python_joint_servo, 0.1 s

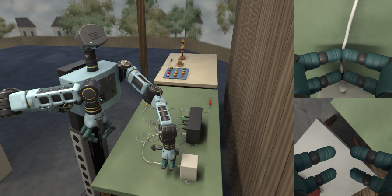R joints -17 114 37 120 -61 94 156, 370 -299 315, 0 0 -100, 41 91 0, 18, tips 19 -17 109, 19 17 109, -19 17 109, -19 -17 109. L joints 68 -7 -79 43 -116 83 156, 546 -32 25, 3 1 -100, -30 95 0, 0, tips 19 6 109, 19 -7 110, -19 -9 108, -19 8 108. Torso joints 747. Base. Camera 935 -742 853, -52 72 -47, 83 56 -5
right.servo_j([-0.290, 1.988, 0.649, 2.087, -1.065, 1.646, 2.723])
right.gripper.move(0.018)
right.move_thumb(0.019, -0.017, 0.109)
right.move_index(0.019, 0.017, 0.109)
right.move_middle(-0.019, 0.017, 0.109)
right.move_ring(-0.019, -0.017, 0.109)
left.servo_j([1.194, -0.121, -1.372, 0.742, -2.029, 1.444, 2.729])
left.gripper.move(0.000)
left.move_thumb(0.019, 0.006, 0.109)
left.move_index(0.019, -0.007, 0.110)
left.move_middle(-0.019, -0.009, 0.108)
left.move_ring(-0.019, 0.008, 0.108)
torso.move(0.747)
base.move(0.000, 0.000, 0.000)

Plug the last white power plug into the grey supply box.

right.servo_j([-0.295, 1.993, 0.650, 2.082, -1.064, 1.643, 2.721])
right.move_ring(-0.019, -0.018, 0.109)
left.servo_j([1.200, -0.137, -1.369, 0.698, -2.027, 1.435, 2.705])
left.move_thumb(0.019, 0.000, 0.106)
left.move_index(0.019, 0.000, 0.105)
left.move_middle(-0.019, -0.004, 0.105)
left.move_ring(-0.019, 0.003, 0.105)
